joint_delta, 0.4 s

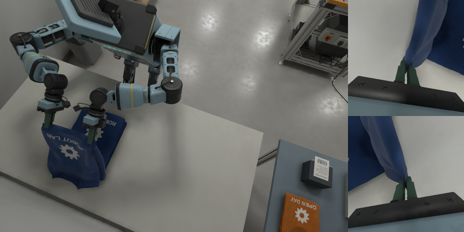R joints 134 27 -92 95 -127 76 -16, 679 -108 265, 79 -2 -61, 61 1 79, 7. L joints 135 28 -93 95 -126 74 -16, 679 109 264, 79 0 -62, -62 0 -79, 7. Torso joints 364. Base. Camera 843 524 1159, -41 -10 -91, -32 95 4

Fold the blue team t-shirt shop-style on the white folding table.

R498526486589504529557499 L491524495587495539549499
